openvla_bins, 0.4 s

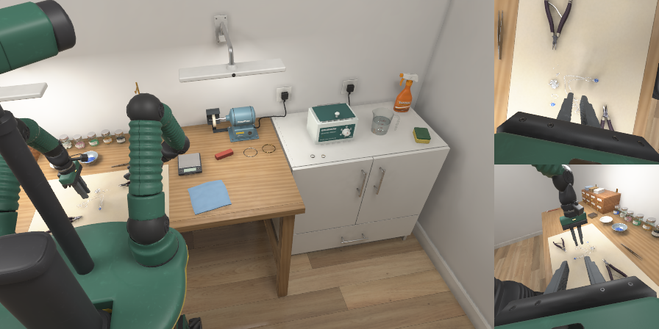R -453 30 1347, -82 40 41, 3 -69 72, 37. L -678 121 1463, 16 71 69, 9 68 -73, 18. Base. Camera 1103, -3 -75 -66

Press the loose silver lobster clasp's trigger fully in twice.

144 143 183 123 120 116 28 150 101 164 122 126 177 27 128 128 128
